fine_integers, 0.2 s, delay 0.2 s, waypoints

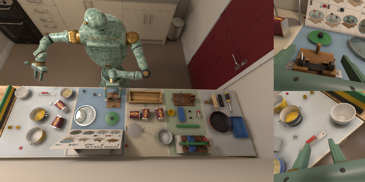R 389 -538 156, 62 -33 -71, -47 -88 0, 43. L 510 79 75, 94 2 -34, 0 -100 -4, 110. Base. Camera 942 233 1139, -42 5 -91, 0 100 5
38941,-53775,15605,26643,-6711,10942,4298,50965,7860,7537,-25450,281,-17845,11000,0,0,0

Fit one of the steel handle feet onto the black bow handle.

45127,-50253,10476,27475,-1513,14022,4298,51056,10673,10354,-25487,336,-17692,7000,-61,-64,0
